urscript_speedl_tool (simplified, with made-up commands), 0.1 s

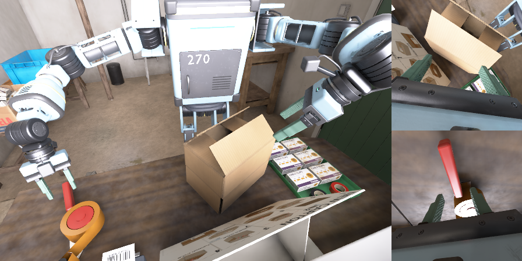R -445 499 364, 19 95 -26, 81 0 59, 55. L 215 264 381, -52 81 28, 48 0 88, 100. Base. Camera 586, -1 59 81, 100 2 0

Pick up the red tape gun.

right: speedl(in_tool([-0.006, -0.003, 0.150, -0.02, -0.02, -0.06]), a=5)
right: rq_move(128)
left: speedl(in_tool([0.000, 0.000, 0.000, 0.00, 0.00, 0.00]), a=5)
left: rq_move(24)
set_base([0.000, 0.000, 0.00])
